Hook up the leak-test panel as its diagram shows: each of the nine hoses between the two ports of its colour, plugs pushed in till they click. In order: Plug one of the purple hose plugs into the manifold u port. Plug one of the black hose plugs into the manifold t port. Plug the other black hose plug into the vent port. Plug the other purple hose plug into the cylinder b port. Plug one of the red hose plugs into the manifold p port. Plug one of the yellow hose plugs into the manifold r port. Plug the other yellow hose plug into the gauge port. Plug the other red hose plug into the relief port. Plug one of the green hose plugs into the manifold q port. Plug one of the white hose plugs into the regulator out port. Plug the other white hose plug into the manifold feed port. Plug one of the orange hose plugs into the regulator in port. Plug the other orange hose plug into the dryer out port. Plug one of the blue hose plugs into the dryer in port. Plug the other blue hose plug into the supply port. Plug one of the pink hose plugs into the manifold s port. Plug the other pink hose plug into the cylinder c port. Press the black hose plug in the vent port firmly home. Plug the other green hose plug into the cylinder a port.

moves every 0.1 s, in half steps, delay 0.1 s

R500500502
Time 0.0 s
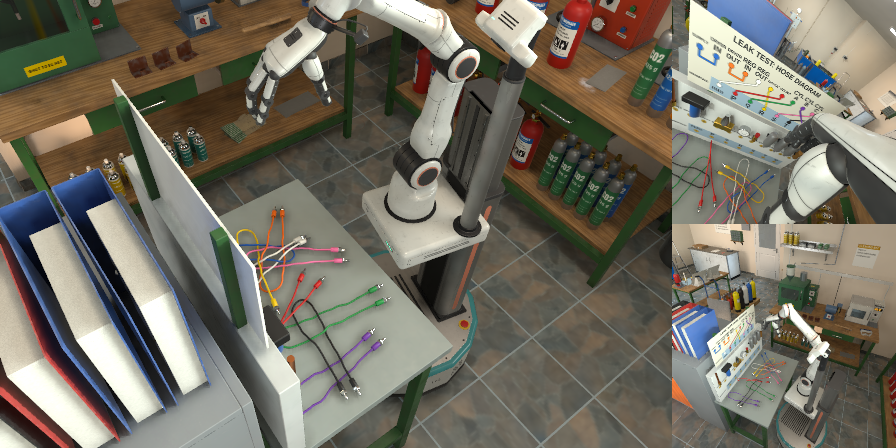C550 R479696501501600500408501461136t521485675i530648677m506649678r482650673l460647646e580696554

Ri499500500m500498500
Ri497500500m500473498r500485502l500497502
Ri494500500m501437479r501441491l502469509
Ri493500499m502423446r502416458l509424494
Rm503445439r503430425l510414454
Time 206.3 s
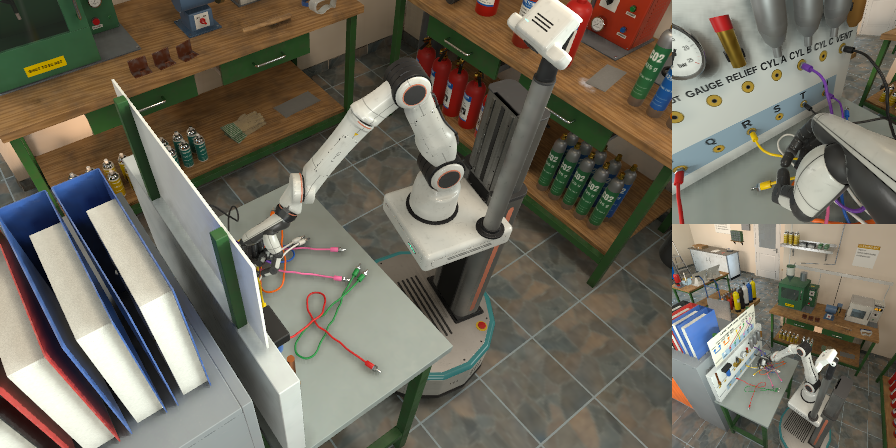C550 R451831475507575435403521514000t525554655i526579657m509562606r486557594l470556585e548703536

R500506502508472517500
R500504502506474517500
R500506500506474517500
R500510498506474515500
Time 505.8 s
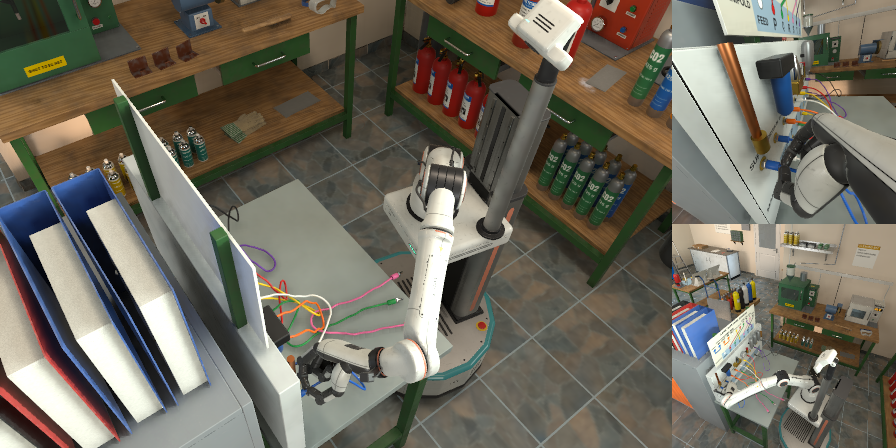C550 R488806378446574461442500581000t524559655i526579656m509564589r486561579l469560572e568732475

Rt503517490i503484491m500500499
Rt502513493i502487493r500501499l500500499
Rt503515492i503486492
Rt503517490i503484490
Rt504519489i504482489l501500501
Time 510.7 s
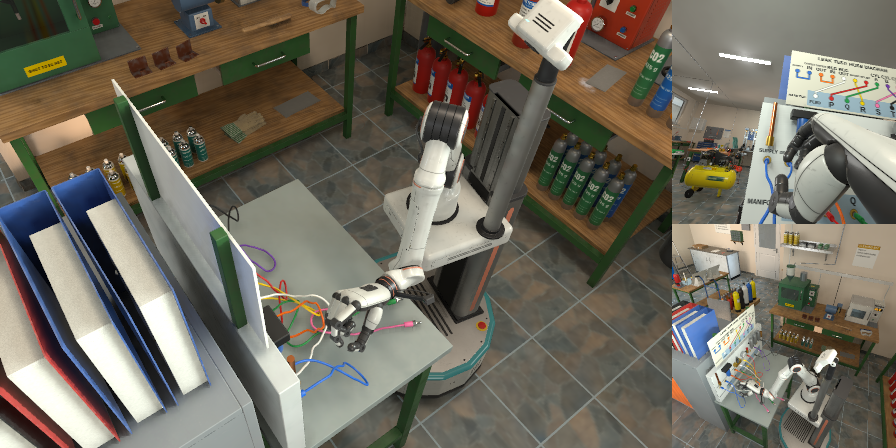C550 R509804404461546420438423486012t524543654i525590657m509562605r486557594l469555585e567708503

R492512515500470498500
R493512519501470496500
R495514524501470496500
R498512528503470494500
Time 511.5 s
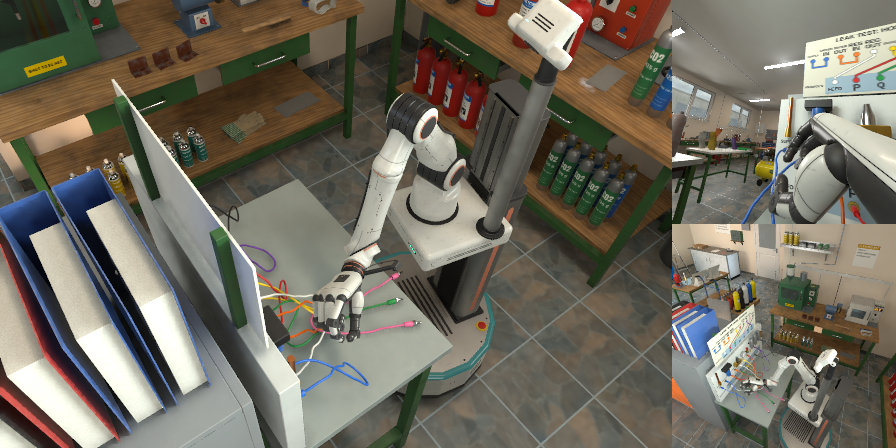C550 R511811413503549413447427457012t524543654i525590657m509562605r486557594l469555585e549710511

R513510552509468495500
R517512555511468495500
R523512557510466497500
R524512562512466498500
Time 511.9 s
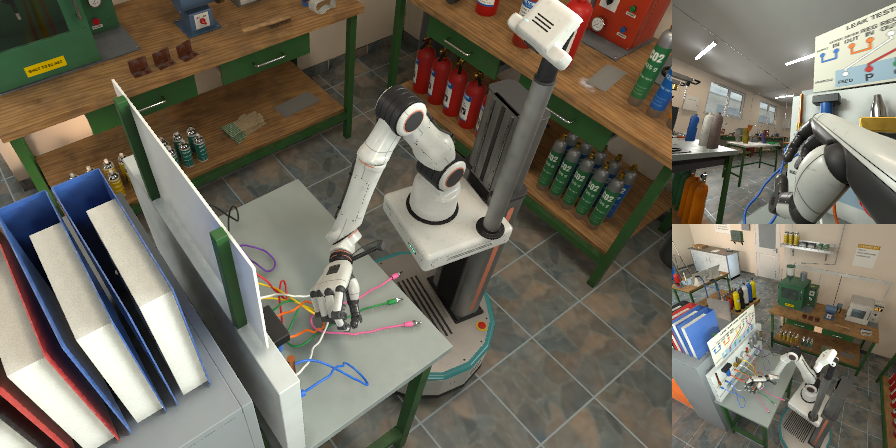C550 R516814424525554419457432441012t524543654i525590657m509562605r486557594l469555585e543710519

R524510564514466498500
R524510562514468500500
R524510560516468502500
R525508554518466504500
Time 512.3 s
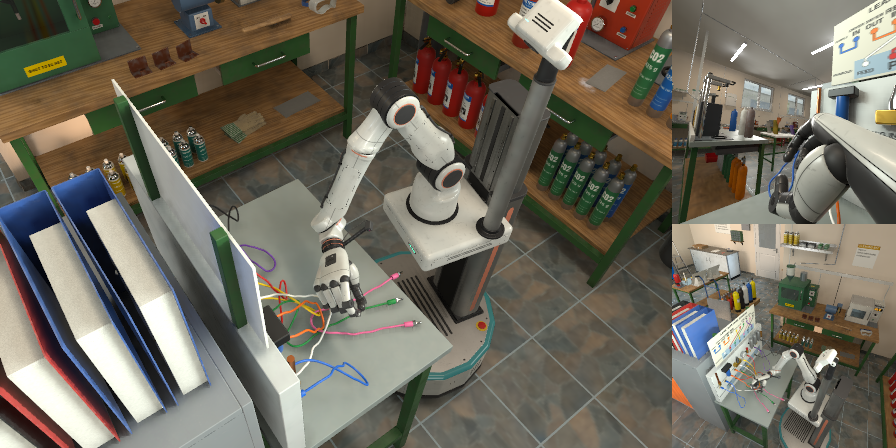C550 R523818438544560434472439426012t524543654i525590657m509562605r486557594l469555585e540709525

R526506552517466506500
R522506547517468506500
R520506545519468509500
R521504541519468511500
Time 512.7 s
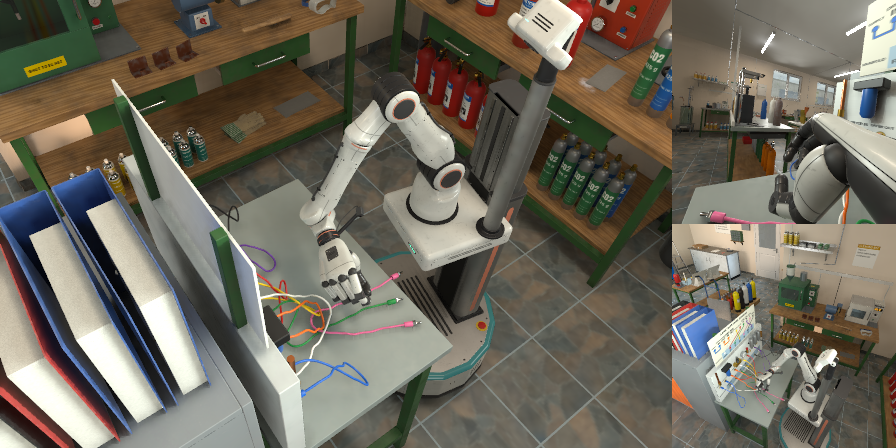C550 R529820451556569454493448415012t524543654i525590657m509562605r486557594l469555585e541708529

R519504537517470510500
R518504533517470510500
R516504530517468510500
R514504528517470512500
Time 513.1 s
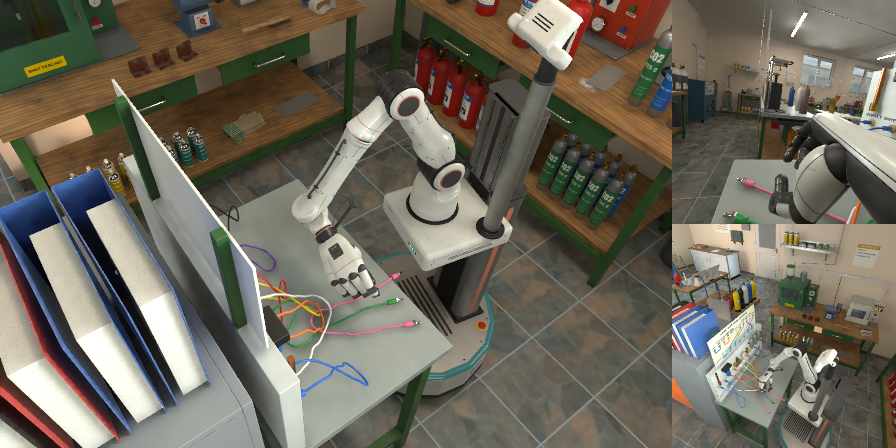C550 R534823461559578477517460410012t524543654i525590657m509562605r486557594l469555585e544707529

R514504528519470513500
R515504526519470513500
R515506524517470512500
R515506526517470512500
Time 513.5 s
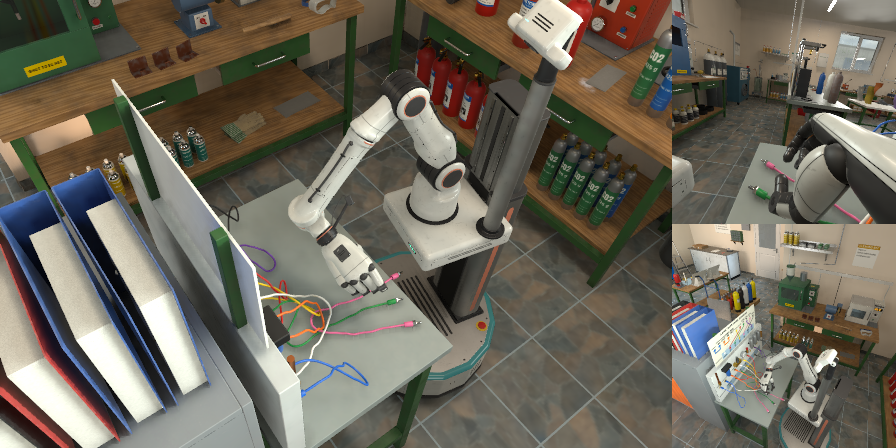C550 R537825469554584501541475412012t524543654i525590657m509562605r486557594l469555585e547705527

R514506528519472513500
R514508530519472511500
R516516532519472509500
R517530537520476503500
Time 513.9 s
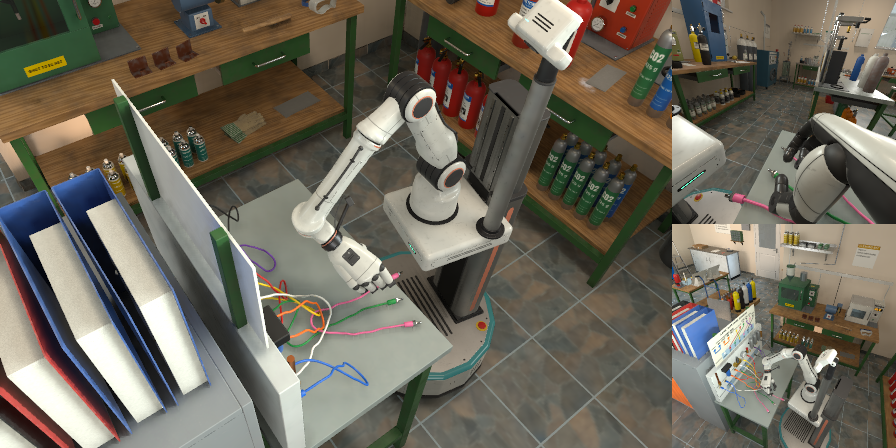C550 R539827476544587524561491421012t524543654i525590657m509562605r486557594l469555585e550705524

R517542537518482498500
R514554528510492497500
R514556520
R512552516
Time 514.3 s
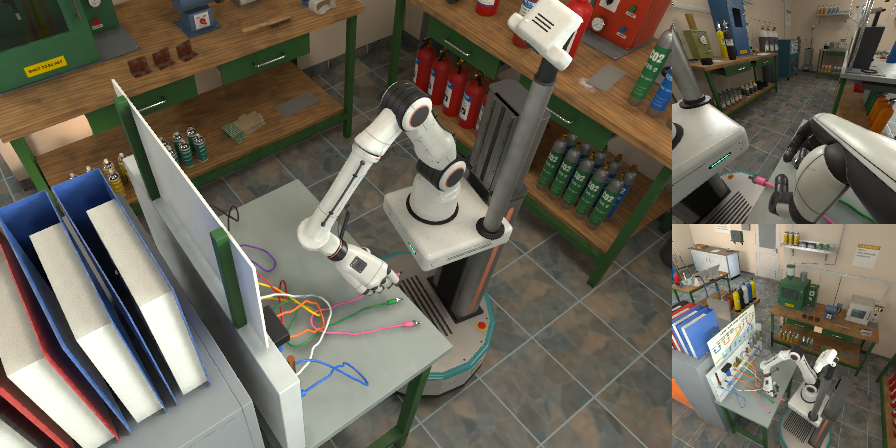C550 R542836484540583540571500429012t524543654i525590657m509562605r486557594l469555585e546708519

R509536509
R505518505
hold
hold
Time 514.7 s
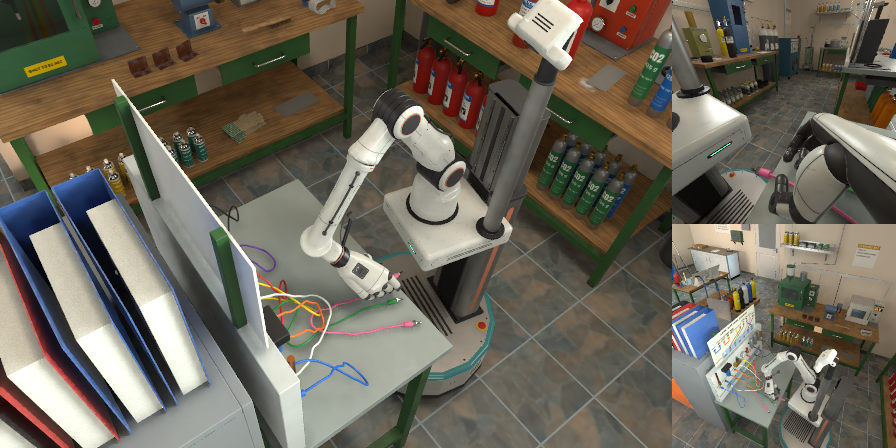C550 R544845486540582540571500429012t524543654i525590657m509562605r486557594l469555585e542711517

hold
hold
hold
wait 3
R511508509497502504500t500504500i500495500
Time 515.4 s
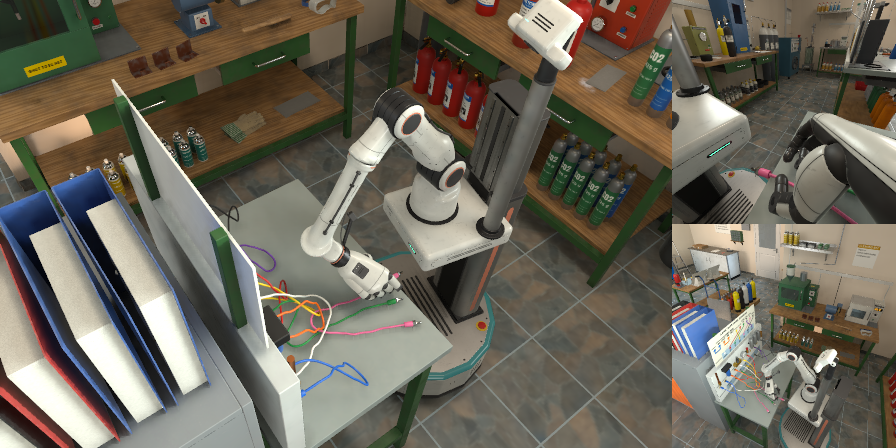C550 R544844486540583540571500429012t524543654i525590657m509562605r486557594l469555585e542711517

R520518517493504505500i501495500
R522522517493502505500t501500500i500499499
R515522512t501505498i501495497m500500498r500500498l501501498
R507520507500500502500t500500501i500499500m500500501r500501500l501500500
